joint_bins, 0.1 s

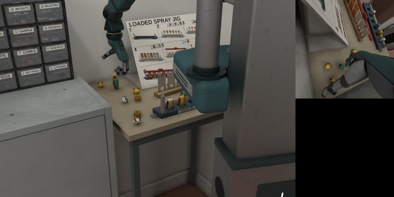R joints -33 61 70 49 160, 604 345 94, 36 48 -80, -49 -64 -60, 69, tips 35 -14 122, 23 69 100, 4 71 105. Torso joints 720. Base. Camera -708 412 551, 90 -15 -42, -17 -98 -2

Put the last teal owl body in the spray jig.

128 129 127 128 128 182 126 128 128 128 128 128 128 128 128 128 128 128 128
